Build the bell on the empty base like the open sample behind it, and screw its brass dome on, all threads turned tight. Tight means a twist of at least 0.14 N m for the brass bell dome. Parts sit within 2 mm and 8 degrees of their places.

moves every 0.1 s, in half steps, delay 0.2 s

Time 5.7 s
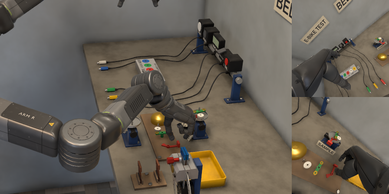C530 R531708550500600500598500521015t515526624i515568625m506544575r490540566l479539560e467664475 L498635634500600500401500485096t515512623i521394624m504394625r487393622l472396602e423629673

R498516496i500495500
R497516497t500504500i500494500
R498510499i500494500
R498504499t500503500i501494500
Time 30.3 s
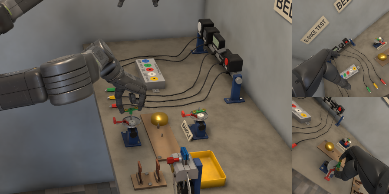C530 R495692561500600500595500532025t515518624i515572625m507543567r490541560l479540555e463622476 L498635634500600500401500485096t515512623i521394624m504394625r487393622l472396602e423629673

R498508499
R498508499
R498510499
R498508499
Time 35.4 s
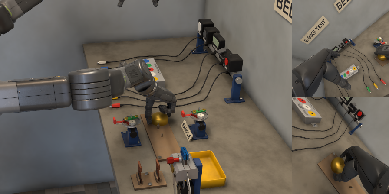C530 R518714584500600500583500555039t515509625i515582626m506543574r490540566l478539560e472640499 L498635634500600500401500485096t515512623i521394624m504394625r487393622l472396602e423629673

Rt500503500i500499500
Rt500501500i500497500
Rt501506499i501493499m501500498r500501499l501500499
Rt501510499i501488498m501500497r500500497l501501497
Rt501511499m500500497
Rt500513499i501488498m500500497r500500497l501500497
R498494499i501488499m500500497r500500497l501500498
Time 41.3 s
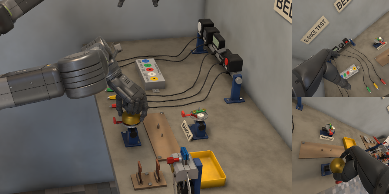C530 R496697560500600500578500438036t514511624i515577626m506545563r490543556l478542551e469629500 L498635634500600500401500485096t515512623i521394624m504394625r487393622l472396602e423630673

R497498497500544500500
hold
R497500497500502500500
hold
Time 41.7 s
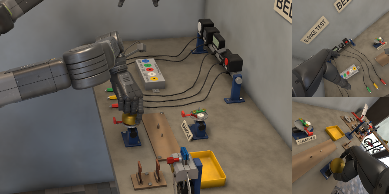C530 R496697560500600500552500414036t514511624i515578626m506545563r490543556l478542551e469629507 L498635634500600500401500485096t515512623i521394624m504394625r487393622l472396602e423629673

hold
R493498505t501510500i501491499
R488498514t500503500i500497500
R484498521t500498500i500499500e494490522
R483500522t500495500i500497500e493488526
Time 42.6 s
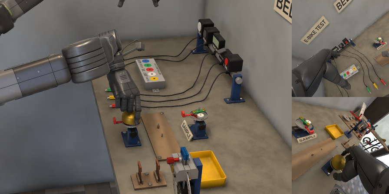C530 R492697563501600499551499414046t514508624i515593625m506545563r490543556l478542551e467626511 L498636634500600500401500485096t515512623i521394624m504394625r487393622l472396602e423630673

R457498513t501493500i501497501m500500506r500500504l500499503e497494513
R456500526t501497500i501495501m500500506r500499503l501498503
R470498540m500500505r500497504l501499504
R489498549t500501500i502493501m500499505r500498504l501499504e500524540
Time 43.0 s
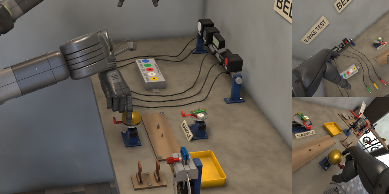C530 R484697565501600499551499414055t515500625i513596625m506545569r490542560l478540555e467625514 L498635634500600500401500485096t515512623i521394624m504394625r487393622l472396602e423629673

R513498549i503494501r500498503l500501503e503536539
R534500543r500500502l501500502e504540532
R550500528i505503500r500500502e506540518
R553500509i503506500e507536504
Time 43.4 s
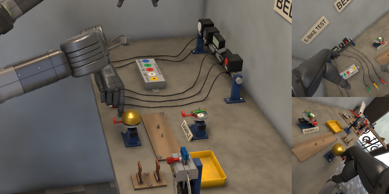C530 R484697575500600499551499414048t515501625i514585626m506544574r490540564l478539559e467631522 L498635635500600500401500485096t515512623i521394624m504394625r487393622l472396602e423629673

R549498487i502508500
R539498470i500509499
R522496456i500509499e505484467
R506496447i500507499e503472457
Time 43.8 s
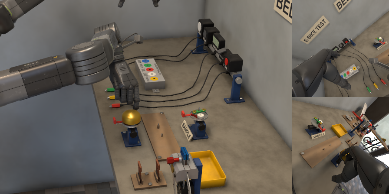C530 R495698575500600499552500414050t515501625i518589626m506544574r490540566l479539560e468635521 L498636634500600500401500485096t515512623i521394624m504394625r487393622l472396602e423629673

R484496449i497506499e499464459
R464496456i496502499e495462466
R453496472i496499500e491462486
R447498491i497496500e493478502
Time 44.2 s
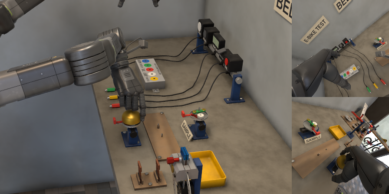C530 R493697565500600500552500415055t515501625i517599625m506544574r490540566l479539560e468628512 L498635634500600500401500485096t515512623i521394624m504394625r487393622l472396602e423629673

R450498512i498494501e496492517
R461500530i499492501
R479498543i500492501
R498498548i502492501e497520543
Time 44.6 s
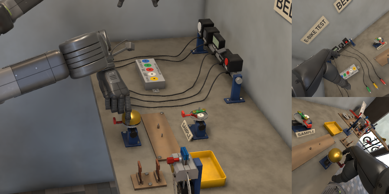C530 R484697565501600500552499414055t515501625i513598624m506544574r490540566l479539560e466624515 L498635634500600500401500485096t515512623i521394624m504394625r487393622l472396602e423629673

R520498547i503494501e502534534
R542498540e506544527
R554500520i503503501e508542512
R555500500i503506500e508534499
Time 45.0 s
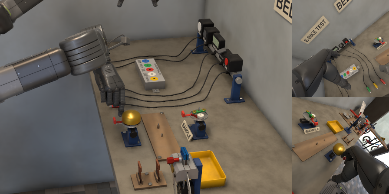C530 R485697576500600499551499414048t515501625i514585625m506544574r490540566l479539560e467631523 L498635635500600500401500485096t515512623i521394624m504394625r487393622l472396602e423629673

R548498481i502508500e507516485
R537498463i501510499e506498471
R518498452i499510499e503478463
R498498445i499508499e500466460
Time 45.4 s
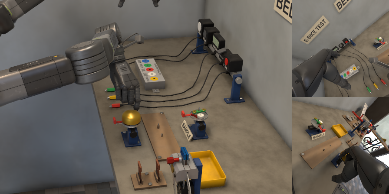C530 R495698575500600500552500414049t515501625i517587626m506544574r490540566l479539560e468634520 L498635634500600500401500485096t515512623i521394624m504394625r487393622l472396602e423629673

R475498449i497505499e501476459
R459496459i496500499e500482466
R452496479i497497500e496482489
R449498498i497495501e491472508
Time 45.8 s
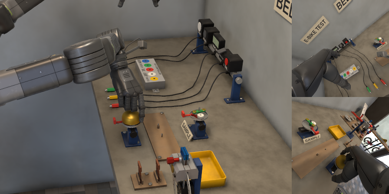C530 R493698565501600500552500415055t515501625i517599625m506544574r490540566l479539560e468628511 L498636634500600500401500485096t515512623i521394624m504394625r487393622l472396602e423630673

R455500519i498493501e491482526
R466498534i499492501e494502537
R485498545i501492501e499520541
R506498551i503493501e501532538
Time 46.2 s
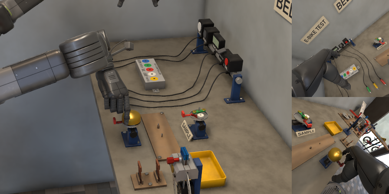C530 R482698567501600500552499414054t515501625i512596624m506544574r490540566l479539560e466625515 L498635634500600500401500485096t515512623i521394624m504394625r487393622l472396602e423629673

R530498545i504495501e504540532
R549502532e506544524
R553502512i503504501e508538507
R553498493i502506500e507524495
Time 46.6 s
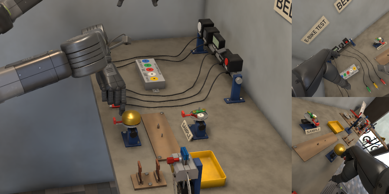C530 R485697576500600499551499414048t515501625i514585625m506544574r490540566l479539560e467633523 L498635635500600500401500485096t515512623i521394624m504394625r487393622l472396602e423629673

R545496473i501509500e506504481
R530498460i500510499e503484469
R509498450i499510499e502472464
R492498445e500468460
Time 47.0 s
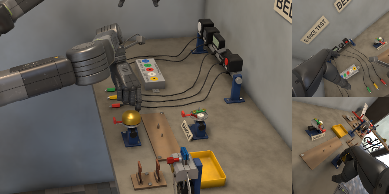C530 R496698574500600500552500414049t515501625i518587626m506544574r490540566l479539560e468634520 L498635634500600500401500485096t515512623i521394624m504394625r487393622l472396602e423629673

R480496456i498503499e501480469
R481496470i498499500e501492480
R497498473i497497500
R511498469500498500500i497496500
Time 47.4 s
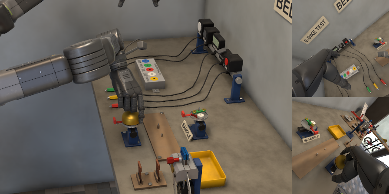C530 R494698565500600500552500415055t515501625i518598625m506544574r490540566l479539560e468629512 L498635634500600500401500485096t515512623i521394624m504394625r487393622l472396602e423629673

R511496478500482500500i498496500
R504494490500460500500
R500486497500436500500
R498480499500416500500
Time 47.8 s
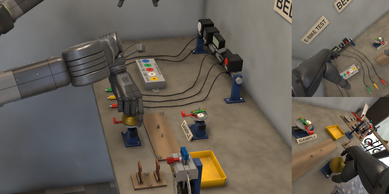C530 R495698561500600500560500420052t515501625i515593625m506544574r490540566l479539560e468627505 L498635634500600500401500485096t515512623i521394624m504394625r487393622l472396602e423629673

R498484499500406500500
R500492497500406500500
R500496497500408500500
R498496499502406501500e484510415
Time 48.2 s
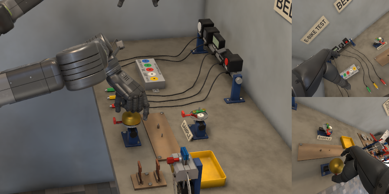C530 R495695561500600500596500471052t515501625i514593625m506544574r490540566l479539560e467624489 L498635634500600500401500485096t515512623i521394624m504394625r487393622l472396602e423629673

R497498500502406501500
R498500499500408500500
R498508499501412498500
R498518499502420501500e490516462
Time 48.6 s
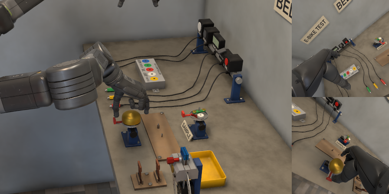C530 R495695561500600499591500541052t515501625i514593625m506544574r490540566l479539560e463627472 L498635634500600500401500485096t515512623i521394624m504394625r487393622l472396602e423629673

R500516497502444501500e495506485
R501504498501476498500e497500492
hold
hold
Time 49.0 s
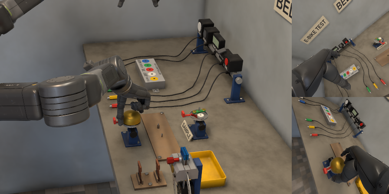C530 R495698561500600500561500579052t515501625i514593625m506544574r490540566l479539560e461629467 L498635634500600500401500485096t515512623i521394624m504394625r487393622l472396602e423629673

hold
hold
R498498499502502501500t500503500i501495501
R498498499500504500500t500504500i501494501
R498498499500506500500t500504500i500495500
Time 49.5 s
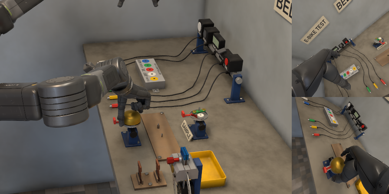C530 R495698561501600500560500580052t515501625i514593625m506544574r490540566l479539560e461629467 L498635634500600500401500485096t515512623i521394624m504394625r487393622l472396602e423629673

R497498500500506500500t500504500i500497500
R497498500500508500500t500504500i500497500
R498498499500514500500t500504500i500496500
R498498499500524500500t500504500
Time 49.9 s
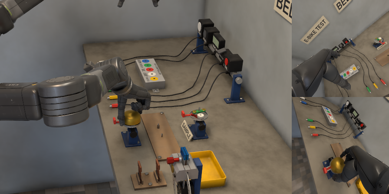C530 R495698561500600500564500577044t515506625i515586626m506544574r490540566l479539560e462629467 L498635634500600500401500485096t515512623i521394624m504394625r487393622l472396602e423629673

R498498499500534500500t500503500i500496500
R498498499500544500500t500503500i500495500
R498498499498554499500t500503500
R497498500500560500500t500503500i500500499
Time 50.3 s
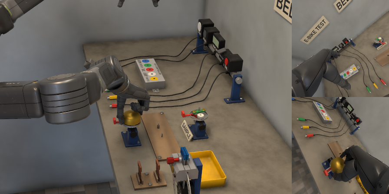C530 R495698560500600500581500558037t515511625i515581626m506544574r490540566l479539560e463628470 L498635634500600500401500485096t515512623i521394624m504394625r487393622l472396602e423629673

R498498499500560500500t500502500i500497500e511482552
R498498499500560500500t501507499i500491499m500500498r500501499l500501498
R500496500498560499500t502512499i501485499m500500497r500500497l500500497
R498498499500560500500t502514499i501485498m500500497l501500497
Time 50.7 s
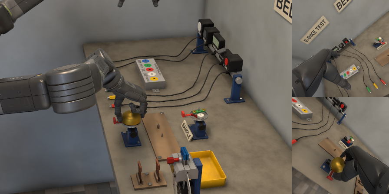C530 R495698561500600500597500523036t514512625i515581625m506544574r490540566l479539560e465625480 L498635634500600500401500485096t515512623i521394624m504394625r487393622l472396602e423629673

R498496499500560500500t502516498i502484498m500500497r500500497l501500497
R498496499500560500500m500500497r500500497
R498498499500558500500i501485498m500500497l500500498
R498498499500558500500m500500497r500500497l500500498
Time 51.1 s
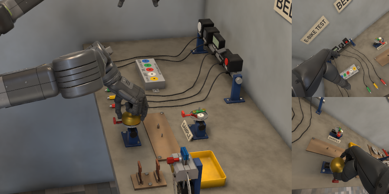C530 R495698560500600500597500477034t515512624i515579625m506544570r490540562l479539556e467624492 L498635634500600500401500485096t515512623i521394624m504394625r487393622l472396602e423629673

R498496499500560500500
R498496499500560500500m500500497r500501497l500501498
R498498499500558500500
R498498499500558500500m500500497l500501498
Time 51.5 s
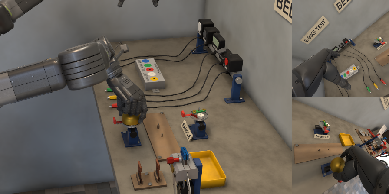C530 R495698560500600500577500437034t515513624i515579625m506544567r490540559l479539554e468626503 L498635634500600500401500485096t515512623i521394624m504394625r487393622l472396602e423629673

R498496499500558500500e500510540
R498496499500558500500m500501498r500501499l500501499e493494547
R498496499500560500500
R498496499501560498500
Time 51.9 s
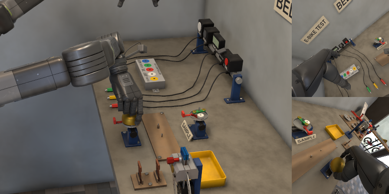C530 R495698560499600500537500407034t515513624i515579625m506544563r490541557l478541551e468627512 L498635634500600500401500485096t515512623i521394624m504394625r487393622l472396602e423629673

R498498499500560500500r499502499e495506530
R498498499500560500500e492498533
R498496499500560500500
R498496499500558500500
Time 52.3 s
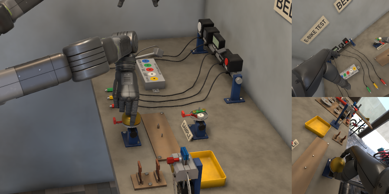C530 R495698560500600500498500400034t515513624i515580626m506545563r490542556l478541551e467628518 L498635634500600500401500485096t515512623i521394624m504394625r487393622l472396602e423629673

R498498499500558500500
R498498499501558498500
R498496499501560498500
R498496499502560501500
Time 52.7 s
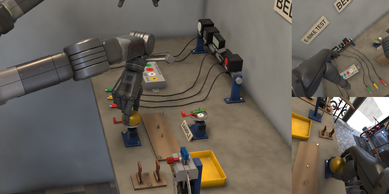C530 R495698561500600499455499411034t515513624i515580626m506545563r490543556l478541551e468633520 L498635634500600500401500485096t515512623i521394624m504394625r487393622l472396602e423629673

R498498499502558501500t501514499
R498498499501558498500
R498496499501560498500
R498498499500560500500
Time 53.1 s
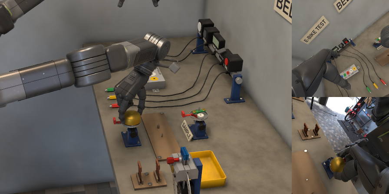C530 R495698561500600500417500444034t514514624i516580626m506545563r490543556l478541551e469636518 L498635634500600500401500485096t515512623i521394624m504394625r487393622l472396602e423629673

R498498499500558500500
R498498499500482500500
Rt508514498
hold
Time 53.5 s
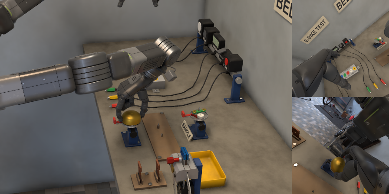C530 R495698560500600500404500473034t510514624i516580626m506545563r490543556l478541551e470638516 L498635634500600500401500485096t515512623i521394624m504394625r487393622l472396602e423630673

Rt500514498
hold
Rt500508499i501490499
Rt501501500i501498500
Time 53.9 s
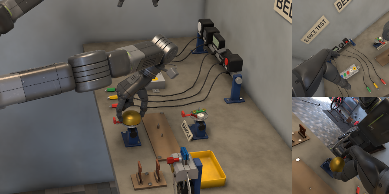C530 R495698561500600499410499457034t516513624i515580626m506545563r490543556l478541551e470638517 L498635634500600500401500485096t515512623i521394624m504394625r487393622l472396602e423629673

Rt501499500i500501500
R498496496t501499500i500501500
Rt501498500i500501500
Rt500497500i500502500
R497492497t500493500i500507500m500499503r500499502l500499502
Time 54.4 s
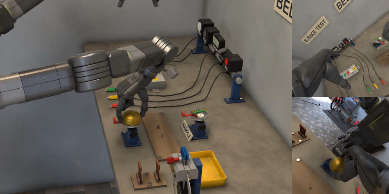C530 R495698560500600499410499457038t517511624i515582626m506545563r490543556l478541551e470638516 L498635634500600500401500485096t515512623i521394624m504394625r487393622l472396602e423629673

R496478499t499494500i500506500m500499506r500499504l500499503
R491460498t499497500m500500507r501497505l501497504
R484440494t499499500m500500506r500499506l501499505
R478424492m500500505r500500504e488448487
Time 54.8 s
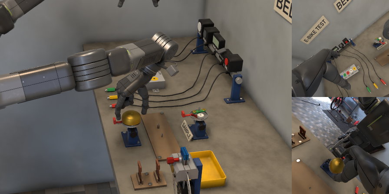C530 R494692560500600499410500457046t516505624i514588626m506544569r490540560l478539555e469635516 L498635634500600500401500485096t515512623i521394624m504394625r487393622l472396602e423629673

R475418492m500499504r500500504l500501503e482434493
R475420492m500500503r500500502l500500502e476432497
R477436493r500500502e474442499
R483452496r500500501e477456502
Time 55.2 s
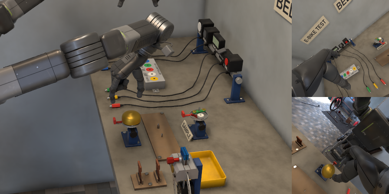C530 R490677559500600500410500457046t515505624i514589626m506543574r490540565l478539558e466622513 L498635634500600500401500485096t515512623i521394624m504394625r487393622l472396602e423629673

R490476496
hold
hold
hold
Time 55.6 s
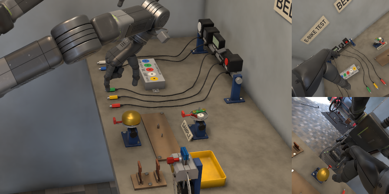C530 R488670559500600499410500457046t515505624i514589626m506544574r490540566l478539559e463616513 L498635634500600500401500485096t515512623i521394624m504394625r487393622l472396602e423629673

hold
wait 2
R498498496
hold
hold
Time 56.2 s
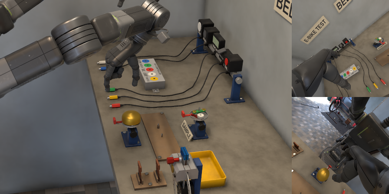C530 R488671559500600499410499457046t515505624i514589626m506544574r490540566l478539559e463616513 L498635634500600500401500485096t515512623i521394624m504394625r487393622l472396602e423629673

hold
hold
hold
hold
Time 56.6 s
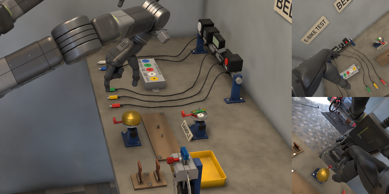C530 R488670559500600499410499457046t515505624i514589626m506544574r490540566l478539559e463616513 L498635634500600500401500485096t515512623i521394624m504394625r487393622l472396602e423629673

hold
R497498497
hold
hold
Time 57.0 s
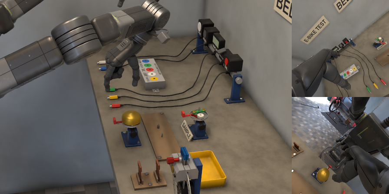C530 R488670559500600499410499457046t515505624i514589626m506544574r490540566l478539559e463616513 L498635634500600500401500485096t515512623i521394624m504394625r487393622l472396602e423629673

done
